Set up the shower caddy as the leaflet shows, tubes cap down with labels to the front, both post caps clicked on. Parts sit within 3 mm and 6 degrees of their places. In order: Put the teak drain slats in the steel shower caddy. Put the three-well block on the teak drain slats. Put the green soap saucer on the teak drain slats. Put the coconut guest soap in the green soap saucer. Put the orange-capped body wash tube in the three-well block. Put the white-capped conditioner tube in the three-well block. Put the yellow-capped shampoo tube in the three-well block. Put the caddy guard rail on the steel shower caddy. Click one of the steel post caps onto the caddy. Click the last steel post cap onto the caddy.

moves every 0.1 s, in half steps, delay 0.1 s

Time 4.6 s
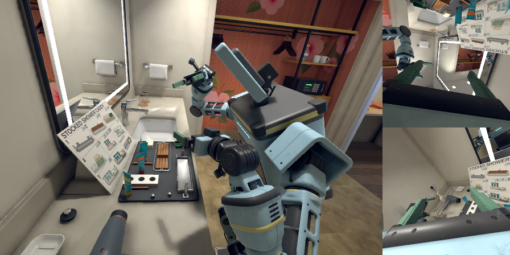C524 R495535452444513418427540556110e522592541 L507565386446513583416488448110e564617299

hold
B500497502
B501491506
B503482511
B504475515
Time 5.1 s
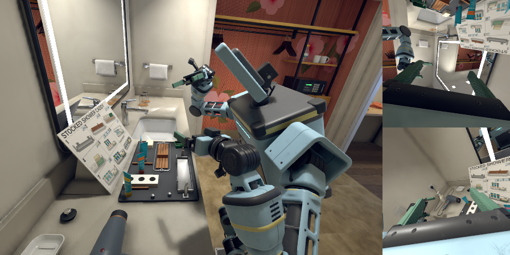C524 R495535453445514417426539555110e521592542 L507565387445512583416488447110e564617301

B505472517
B504473517
B503477515
B502485510
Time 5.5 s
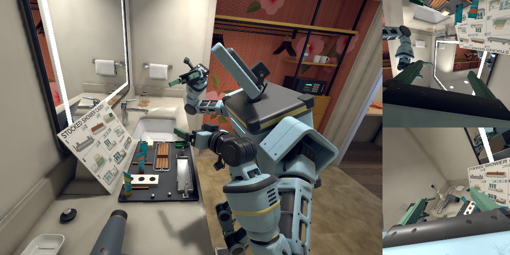C524 R490535460450513414424540551110e511592550 L506565395441513580419488442110e569617312

B501494504
hold
hold
hold
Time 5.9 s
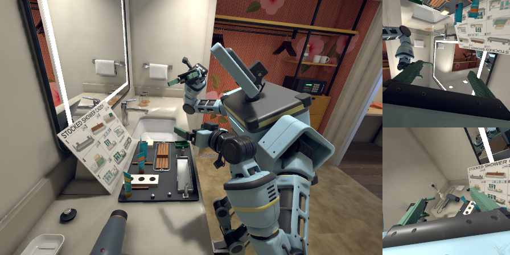C524 R490535460451513414423540550110e509592551 L506565396440513579420488441110e569617313

hold
hold
hold
hold
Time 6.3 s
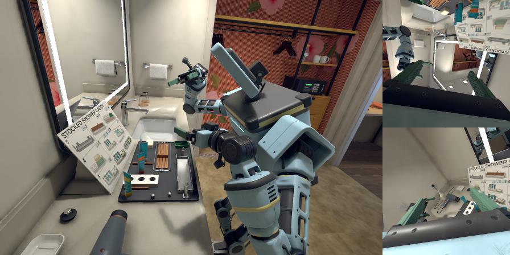C524 R490535461451513414423540550110e509592551 L506565396440513579420488441110e569617313

R496512498513498507460 L496506482489498495500
R491528495526496516460 L494514462477496488500
R485546489538490524460 L492526440464492483500
R479562488549486529460 L491538425454490478500
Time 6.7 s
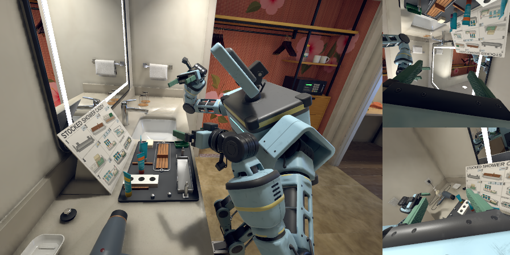C524 R488539460451521415419527553086e509591551 L505567390440525576420486441110e570612310

R477572488555482533460 L490542415450490477500
R477574488555480533471 L489542411447490475500
R477574488555476531500 L491544410447488475500
R479574490555472529500 L491542410448488477500
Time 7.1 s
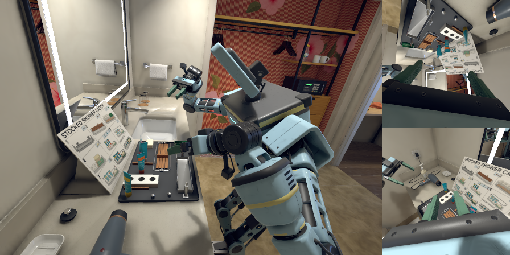C524 R483555457455543422411485543036e509589551 L503576371442561554422477442110e574596302

R489572491551470527500 L491542410448488477500
R499570494549468525500 L491540410448488479500
R504570496548466523500 L494538412448488479500e484472500
R506570495548462522500 L494536414450488479500e492460497
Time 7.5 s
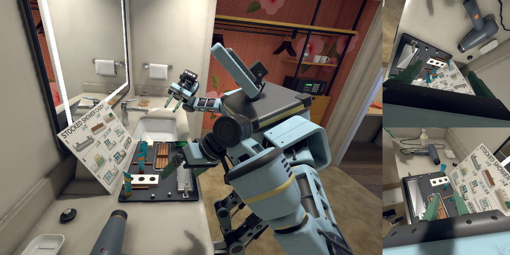C524 R481571455462564433411456510036e507588549 L501585352451585520422468446110e573587300

R499572494548458520500 L494530432460490484500e501466494
R493572493548456518500 L496522456475494490500
R489568493546454516500 L498512480488498497500
R489566495544452514500 L499506494
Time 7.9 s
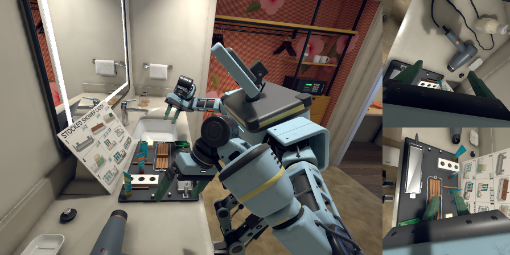C524 R481586454470581449422449465036e505588545 L500591339460591495421463451110e572581299

R489566495541452510500
R489566493539452506500 L500500502500500500500
R489566493537450505500
R491566495536448503500
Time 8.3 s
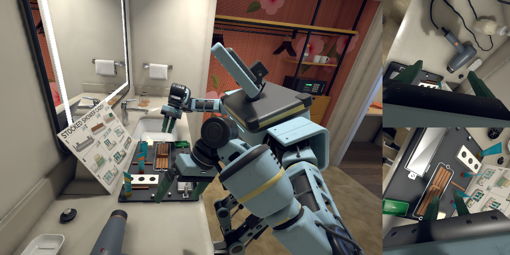C524 R478601453481592467446462425036e501588538 L500591339460591494422462451110e572581299

R491568495536446501500e485492467
R489566495534444497500e485482467
R489564495531444493500e484486463
R491562495529446491500e484480463
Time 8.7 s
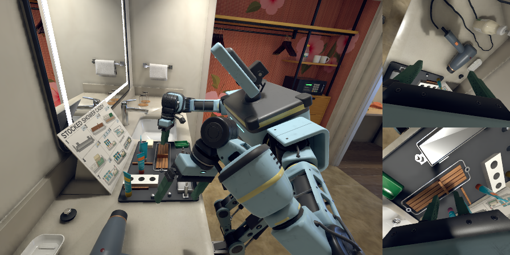C524 R476616452492599487482486403036e498586531 L500591339460591494422462451110e572581299

R494552497521458492500e489486471
R494534499514472495500
R498520500506486497500 L500500500
R500508500
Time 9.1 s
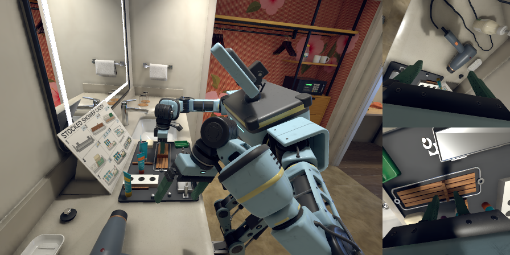C524 R474626451500600500510501401036e495584524 L500591339460591494422462451110e572581299

R500502500500500500500
hold
hold
hold
R498516500
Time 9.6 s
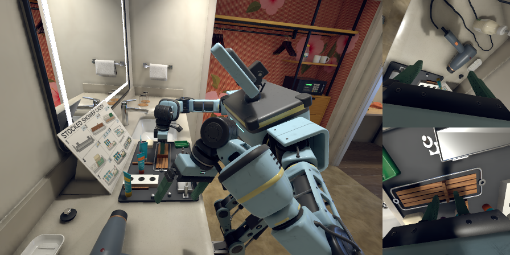C524 R474626451500600501510501401036e495584524 L500591339460591494422462451110e572581299

R498532500500500502500
R498540502
R498538502
R498526502
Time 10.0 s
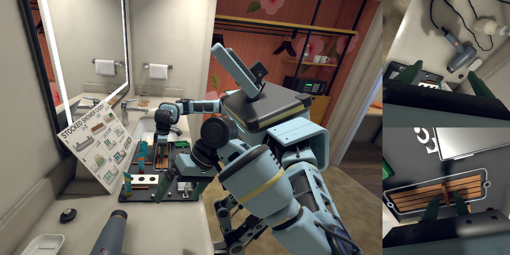C524 R474633451499600501510501401036e496587524 L500591339460591494422462451110e572581299

R500514500
hold
hold
hold
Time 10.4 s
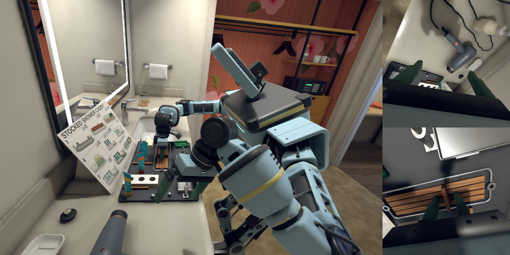C524 R474636451499600501510501401036e496589524 L500591339460591494422462451110e572581299

R500500500500500500465
hold
hold
hold
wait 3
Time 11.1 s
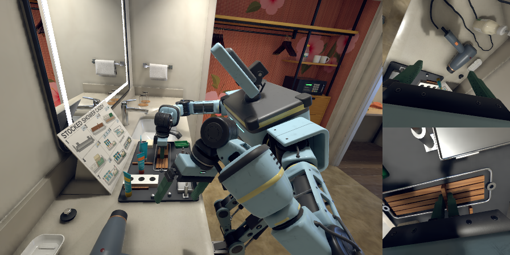C524 R474636451499600501510501401008e496589524 L500591339460591494422462451110e572581299

hold
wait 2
R500470500
R502438500500502500500
R506412495500512500500e492444497
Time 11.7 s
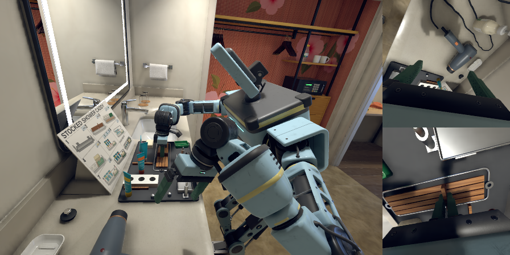C524 R474631451499600500510501400007e496588524 L500591339460591494421462451110e572582299

R509404491500528500500e489428489
R515424487500546500500e493430491
R523454484500562498500e497448492
R525470484500568500500e497468486
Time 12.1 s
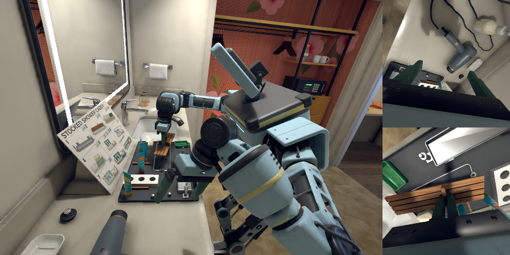C524 R477614449499600501483500401007e494575523 L500591339460591494422462451110e572582299

R525480484500570500500e497484486
R524484482500570500500e497490486
R522484482498570500500e499486488
R525488484500572500500
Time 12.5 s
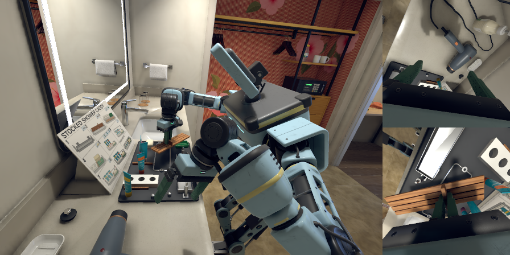C524 R483609445499600501430500428007e494569519 L500591339460591494421462451110e572582299

R525490484500574500500
R524494482500572498500
R522492482498568500500
R523492484500568500500
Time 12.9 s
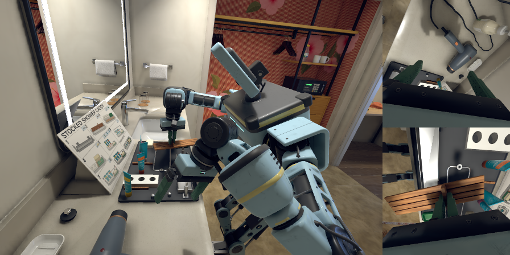C524 R487608441499600501405499468007e493567517 L500591339460591494422462451110e572581299

R523494486500566500500
R523496484500568500500
R524496482500572500500
R524496482500572498500
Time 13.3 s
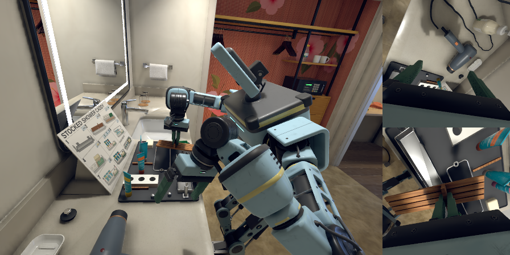C524 R492607438499600501402499520007e493566514 L500591339460591494422462451110e572581299

R523498484500568500500
R523500484500568500500e500484484
R523502484500570500500
R523504484500570500500
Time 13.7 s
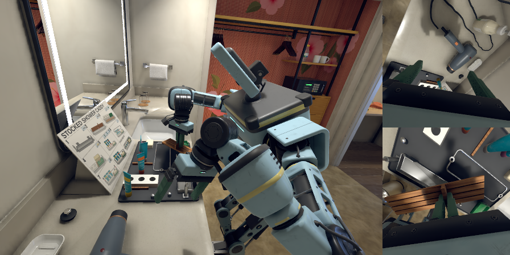C524 R498607434499600501430499571007e493563509 L500591339460591494422462451110e572581299

R525508484498568500500
R523516484498570500500
R523528484500568498500
R517560488500552498500
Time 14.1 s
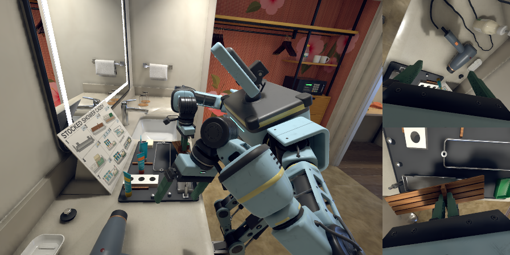C524 R502609430499600500469500595007e493563507 L500591339460591494422462451110e572581299

R509588493500532500500
R506584497500516500500
R502560500
R500532500
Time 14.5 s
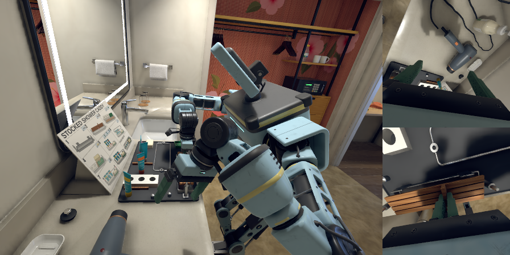C524 R504627429500600500490500600007e492572505 L500591339460591494422462451110e572581299

R500512500
hold
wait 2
R498500500
R496504500500502502500
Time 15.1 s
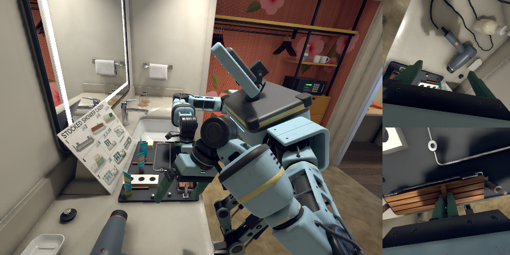C524 R504629429500600500490500599007e492573505 L500591339460591494422462451110e572581299

R496508500
R500510500
R502510500
R502510500
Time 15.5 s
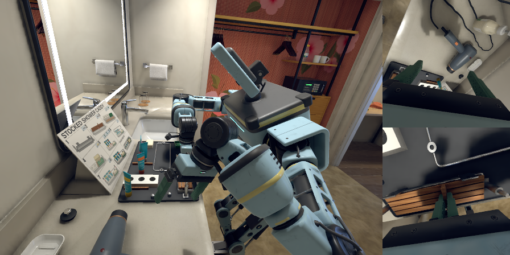C524 R504630429499600500491499600007e492574505 L500591339460591494422462451110e572581299

R500512500
R498512500
R500512500
R500512500
